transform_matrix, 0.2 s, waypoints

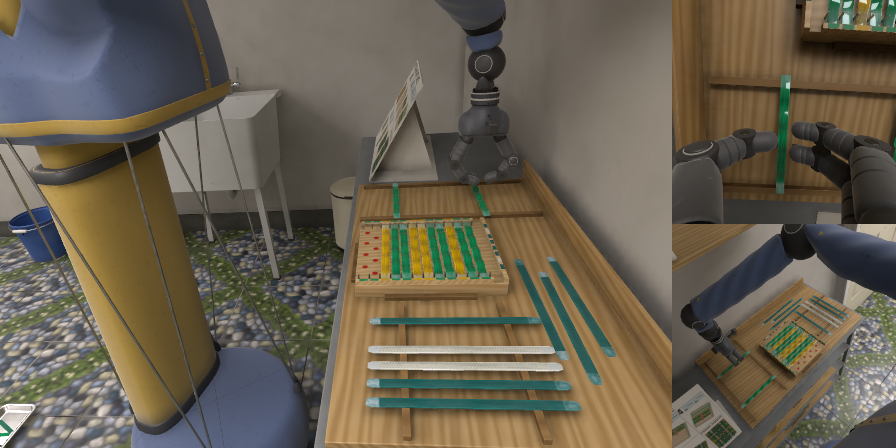R 744 238 68, 3 -10 -99, -97 -24 0, 14, tips 0 -19 159, 15 18 160, -15 17 160. Base. Camera 797 -789 499, -34 82 -46, 94 34 -9
matrix: 0.242 -0.970 0.026 0.744 -0.964 -0.243 -0.105 0.238 0.108 0.001 -0.994 0.068; gripper: 0.014; thumb: 0.000 -0.019 0.159; index: 0.015 0.018 0.160; middle: -0.015 0.017 0.160
base: 0.000 0.000 0.000

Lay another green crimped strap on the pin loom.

matrix: 0.242 -0.970 0.025 0.744 -0.964 -0.243 -0.105 0.236 0.108 0.001 -0.994 0.054; index: 0.015 0.017 0.160; middle: -0.015 0.018 0.160
